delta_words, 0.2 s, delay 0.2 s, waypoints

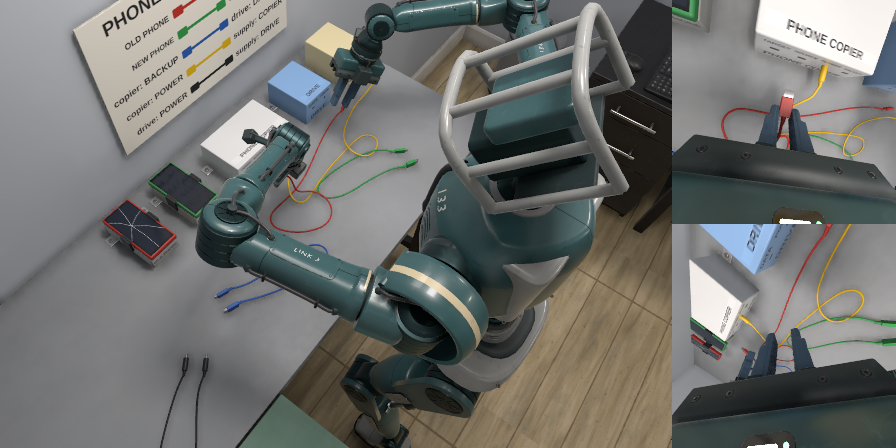R 63 971 928, -35 91 -24, 89 40 22, 21. L -70 1032 760, -13 93 34, 58 -21 79, 15. Base. Camera 1122, 5 85 52, 100 -5 0

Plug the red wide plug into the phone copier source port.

R right 9 down 3 away 53 tipaway 3 cw 14 tipright 9 L left 38 down 15 away 8 tipnear 9 tipleft 7 close 15 B500500500
